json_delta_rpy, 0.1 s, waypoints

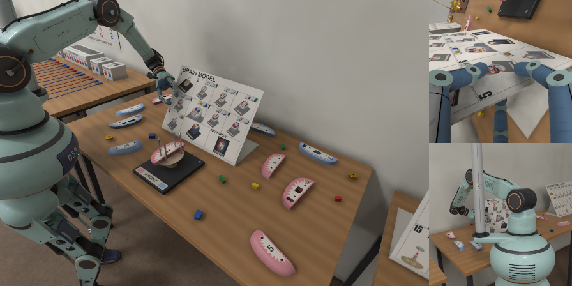R 448 297 134, 40 -80 -46, -25 39 -89, 39, tips 0 -27 146, 24 14 146, -23 14 147. Base. Camera 471 -701 598, 14 80 -58, 99 -14 4

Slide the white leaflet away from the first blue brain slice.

{"arm": {"rotation": {"roll": 0.6, "pitch": 0.4, "yaw": 0.1}, "grip": 0.18, "thumb": {"thumb_x": 0.0, "thumb_y": 6.7, "thumb_z": 0.0}, "index": {"index_x": -5.7, "index_y": -3.5, "index_z": 0.0}, "middle": {"middle_x": 7.1, "middle_y": -3.8, "middle_z": 0.0}}, "base": {"forward": -0.2, "left": -0.3, "turn_left": 0.0}}
